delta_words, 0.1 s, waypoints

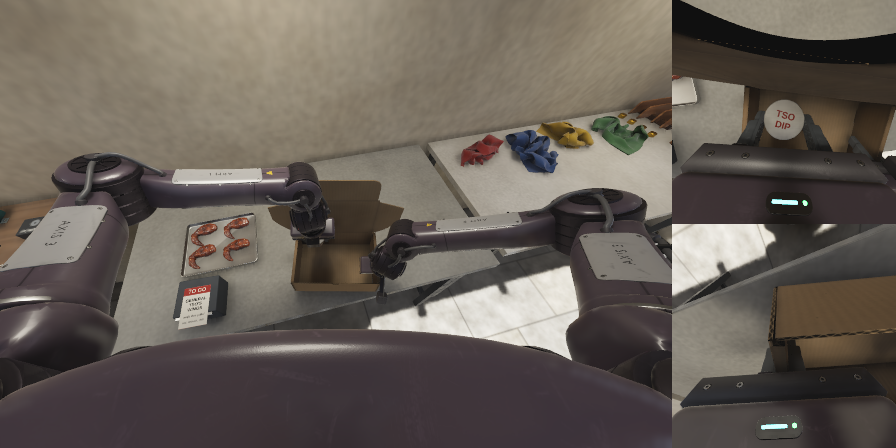R 126 696 274, 0 95 31, -100 0 0, 9. L -60 597 329, -1 97 26, 100 0 3, 53. Base. Head 0 57. Camera 1555, 0 84 54, 100 0 0

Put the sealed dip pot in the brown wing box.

R right 1 up 1 away 1 tipaway 0 close 2 L right 2 away 1 tipaway 0 close 2 B496559474 E499500
